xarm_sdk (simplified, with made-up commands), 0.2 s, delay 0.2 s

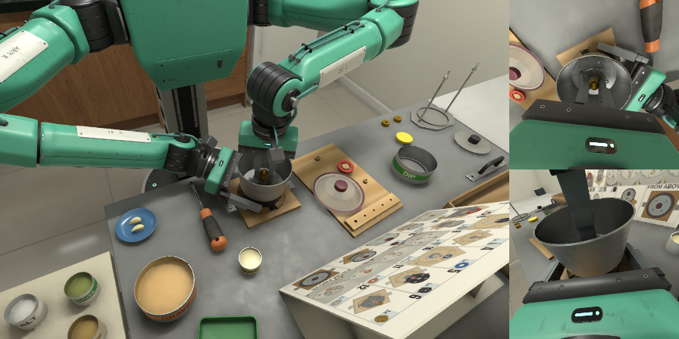R 559 0 38, 63 73 -26, 76 -65 -1, 110. L 559 2 88, 0 0 -100, -56 -83 0, 18. Base. Camera 906 -230 550, -58 35 -74, 46 89 6
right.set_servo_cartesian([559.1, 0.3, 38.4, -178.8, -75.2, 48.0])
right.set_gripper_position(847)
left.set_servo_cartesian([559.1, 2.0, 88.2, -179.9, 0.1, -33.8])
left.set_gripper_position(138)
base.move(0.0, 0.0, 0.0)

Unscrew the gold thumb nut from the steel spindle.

right.set_servo_cartesian([558.9, 0.3, 38.4, -178.7, -75.2, 47.9])
left.set_servo_cartesian([559.7, 2.6, 88.2, -179.9, 0.1, -33.9])
left.set_gripper_position(254)
